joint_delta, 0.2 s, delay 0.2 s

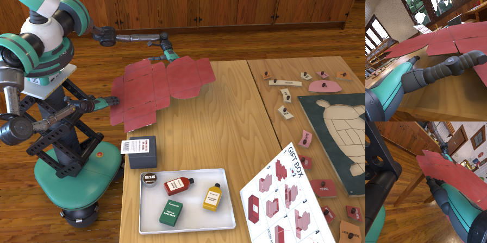R joints 47 50 -95 126 23 -27 18, 249 31 741, 6 24 -97, 23 94 24, 30, tips 56 104 74, 26 144 97, 4 153 101, -18 146 97, -40 123 85. L joints 14 42 15 62 100 -79 -78, 468 445 775, 17 -41 -90, -69 60 -40, 96, tips 122 -1 31, 27 -143 97, 4 -153 102, -18 -145 97, -38 -123 86. Torso joints 246. Base. Camera 1085 -1116 1892, -25 71 -66, 95 33 -1

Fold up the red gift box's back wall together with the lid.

R509506524554503443527501t500500500i500502498r500500499l500499501 L494494480534506530519500t500500500i501500500r500500500l499499497 B500500500
